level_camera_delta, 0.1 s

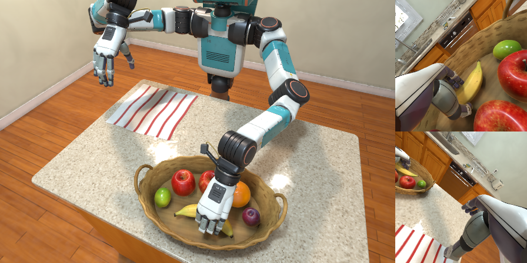R -246 362 598, 0 100 0, -41 0 -91, 93, tips 15 -9 122, 21 103 119, 4 104 123, -13 105 120, -28 101 99. L 24 595 244, 0 100 0, 52 0 85, 48, tips 15 -16 122, 21 -79 123, 4 -79 123, -13 -79 120, -28 -81 107. Camera 627, -1 72 69, 100 1 0

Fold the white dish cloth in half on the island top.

R495514513500500500488t500510500i500491503m500490500r500490500l500493504 L500457502500500500501t500500500i500500500m500500500r500500500l500500500
